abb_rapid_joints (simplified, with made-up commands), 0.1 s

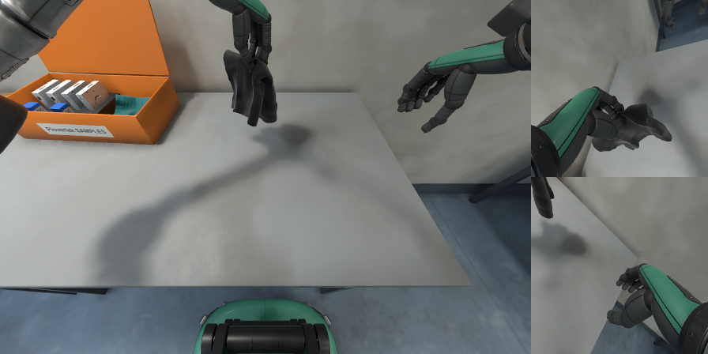R joints 90 82 -54 122 80 -78 31, 504 -299 162, -1 0 -100, 99 14 -1, 52, tips 14 14 124, 21 80 125, 4 80 125, -13 81 121, -28 83 109. L joints 106 28 -65 83 84 -79 4, 609 27 207, 0 1 -100, -64 76 1, 0, tips 18 -46 121, 24 -59 126, 4 -56 124, -13 -53 122, -28 -55 109. Torso joints 143. Base. Head 0 38. Camera 197 0 369, 60 0 -80, 0 -100 0
T_ROB_R: MoveAbsJ [90.4,81.9,-54.4,121.7,80.5,-77.9,31.4], v10, fine, tool0;
T_ROB_R: g_MoveTo 51.6;
T_ROB_R: Set_thumb [14.4,13.6,124.3];
T_ROB_R: Set_index [21.1,80.3,125.3];
T_ROB_R: Set_middle [3.8,80.2,125.3];
T_ROB_R: Set_ring [-12.7,80.7,121.3];
T_ROB_R: Set_little [-28.0,82.9,109.5];
T_ROB_L: MoveAbsJ [105.8,28.4,-64.6,82.8,84.4,-79.0,3.6], v10, fine, tool0;
T_ROB_L: g_MoveTo 0.0;
T_ROB_L: Set_thumb [17.6,-45.6,121.3];
T_ROB_L: Set_index [23.6,-59.1,125.5];
T_ROB_L: Set_middle [3.8,-56.2,124.3];
T_ROB_L: Set_ring [-12.6,-53.0,122.0];
T_ROB_L: Set_little [-27.9,-54.6,109.3];
Set_torso [142.7];
Set_base [0.0,0.0,0.0];
Set_head [0.0,38.1];

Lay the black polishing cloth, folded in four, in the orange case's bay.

T_ROB_R: g_MoveTo 51.4;
T_ROB_R: Set_thumb [14.5,13.4,124.3];
T_ROB_R: Set_index [21.0,80.5,125.3];
T_ROB_R: Set_middle [3.8,80.7,125.3];
T_ROB_R: Set_ring [-12.7,80.9,121.3];
T_ROB_R: Set_little [-27.9,82.8,109.5];
T_ROB_L: MoveAbsJ [107.0,29.4,-65.1,84.0,81.7,-79.9,10.2], v80, fine, tool0;
T_ROB_L: Set_thumb [19.2,-70.0,107.8];
T_ROB_L: Set_index [20.3,-40.2,117.5];
T_ROB_L: Set_middle [4.5,-48.8,120.7];
T_ROB_L: Set_ring [-12.6,-52.9,122.0];
T_ROB_L: Set_little [-27.9,-55.1,109.3];
Set_base [0.1,0.0,0.0];
Set_head [0.1,38.1];
